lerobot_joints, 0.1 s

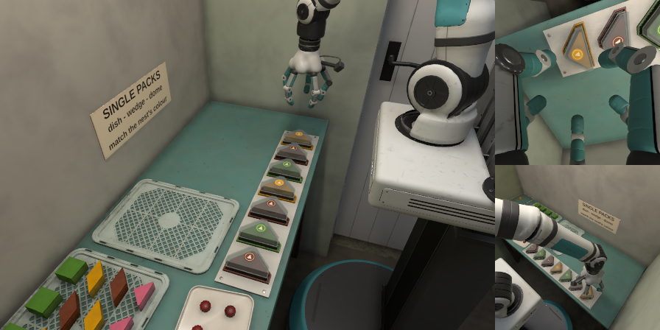R joints 33 8 130 0 42 -52, 381 -213 181, -1 0 -100, 95 32 -1, 84, tips 0 -50 147, 47 -15 146, 29 40 146, -29 40 146, -47 -15 146. Torso joints 717. Base. Camera 234 736 662, 26 -74 -62, -94 -33 0
{"j1.pos": 33.5, "j2.pos": 7.9, "j3.pos": 130.3, "j4.pos": -0.3, "j5.pos": 42.0, "j6.pos": -52.0, "grip.pos": 53, "thumb_x.pos": 0.0, "thumb_y.pos": -50.0, "thumb_z.pos": 146.6, "index_x.pos": 47.0, "index_y.pos": -15.4, "index_z.pos": 146.4, "middle_x.pos": 29.4, "middle_y.pos": 40.0, "middle_z.pos": 146.5, "ring_x.pos": -29.3, "ring_y.pos": 40.3, "ring_z.pos": 146.4, "little_x.pos": -46.9, "little_y.pos": -15.1, "little_z.pos": 146.2, "t1.pos": 716.9, "forward.pos": 0.0, "left.pos": 0.0, "turn_left.pos": 0.0}

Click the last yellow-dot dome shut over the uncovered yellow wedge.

{"done": true}
